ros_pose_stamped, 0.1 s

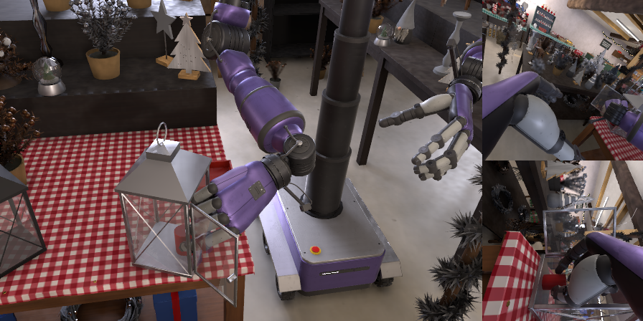R 673 -646 67, -20 -78 -59, 86 -43 27, 6, tips 26 53 218, 39 113 222, 10 58 152, -18 66 103, -38 66 96. L 558 -59 217, -1 -89 -47, -100 2 0, 168, tips 26 18 216, 37 -182 218, 7 -183 219, -22 -184 213, -49 -181 180. Camera 1422 -672 819, -80 16 -58, 18 98 2
right_pose: {position: {x: 0.6730, y: -0.6460, z: 0.0669}, orientation: {x: 0.787, y: 0.417, z: -0.306, w: 0.337}}
right_gripper: {position: 0.0060}
right_thumb: {thumb_x: 0.0258, thumb_y: 0.0531, thumb_z: 0.2184}
right_index: {index_x: 0.0389, index_y: 0.1126, index_z: 0.2215}
right_middle: {middle_x: 0.0103, middle_y: 0.0581, middle_z: 0.1515}
right_ring: {ring_x: -0.0175, ring_y: 0.0660, ring_z: 0.1026}
right_little: {little_x: -0.0375, little_y: 0.0657, little_z: 0.0956}
left_pose: {position: {x: 0.5577, y: -0.0594, z: 0.2173}, orientation: {x: 0.599, y: -0.611, z: 0.363, w: 0.368}}
left_gripper: {position: 0.1680}
left_thumb: {thumb_x: 0.0262, thumb_y: 0.0185, thumb_z: 0.2162}
left_index: {index_x: 0.0369, index_y: -0.1823, index_z: 0.2183}
left_middle: {middle_x: 0.0070, middle_y: -0.1829, middle_z: 0.2193}
left_ring: {ring_x: -0.0219, ring_y: -0.1839, ring_z: 0.2128}
left_little: {little_x: -0.0491, little_y: -0.1808, little_z: 0.1800}

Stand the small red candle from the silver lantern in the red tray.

right_pose: {position: {x: 0.6752, y: -0.6411, z: 0.0707}, orientation: {x: 0.787, y: 0.417, z: -0.306, w: 0.336}}
right_gripper: {position: 0.0000}
right_thumb: {thumb_x: 0.0270, thumb_y: 0.0579, thumb_z: 0.2175}
right_index: {index_x: 0.0385, index_y: 0.1093, index_z: 0.2202}
right_middle: {middle_x: 0.0103, middle_y: 0.0580, middle_z: 0.1515}
right_ring: {ring_x: -0.0179, ring_y: 0.0659, ring_z: 0.1027}
right_little: {little_x: -0.0365, little_y: 0.0651, little_z: 0.0962}
left_pose: {position: {x: 0.5575, y: -0.0594, z: 0.2171}, orientation: {x: 0.599, y: -0.611, z: 0.364, w: 0.368}}
